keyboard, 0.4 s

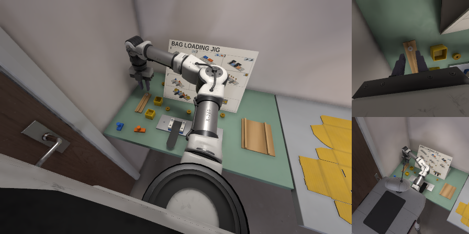R -173 485 561, -1 100 -1, 96 1 -27, 28. Base. Camera 1376, 0 81 59, 100 0 0

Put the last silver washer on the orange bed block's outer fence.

> f34 w1
